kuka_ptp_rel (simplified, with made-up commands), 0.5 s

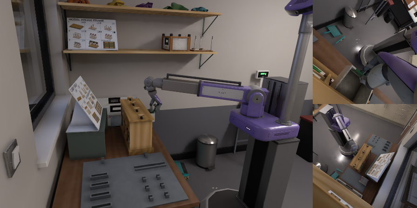R joints 31 92 228 -4 -109 143, 627 -357 211, 36 13 -92, -93 -3 -36, 0, tips 15 39 122, 23 53 121, 6 54 123, -8 29 64, -17 31 57. Torso joints 710. Base. Camera 1027 1070 757, -27 -91 -31, -96 28 3

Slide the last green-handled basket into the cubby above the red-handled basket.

PTP_REL {A1 -0.86, A2 -0.57, A3 16.8, A4 0.26, A5 0.52, A6 0.94}
